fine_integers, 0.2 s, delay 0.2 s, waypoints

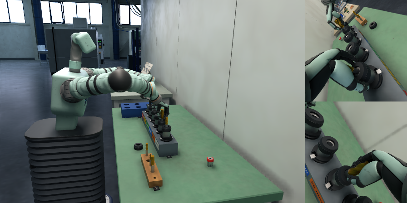R 530 -180 164, 0 0 -100, 94 34 0, 11, tips 14 25 104, 20 51 106, 6 46 105. L 526 108 139, 0 0 -100, -16 99 0, 58, tips 12 -4 104, 21 -75 105, 5 -75 105. Camera 239 -1313 576, 19 95 -26, 98 -20 1
53001,-17996,16359,18076,25646,-20,1105,1396,2474,10416,2050,5074,10579,580,4604,10521,52636,10796,13938,-2518,31311,-29,5827,1223,-413,10449,2052,-7475,10525,510,-7524,10543

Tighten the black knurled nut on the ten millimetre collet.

52955,-17971,16469,18007,25704,23,975,1379,2365,10418,2052,5172,10576,563,4700,10522,52659,10775,13962,-2366,31317,-52,3619,1225,-1657,10449,2031,-6224,10525,509,-6261,10544
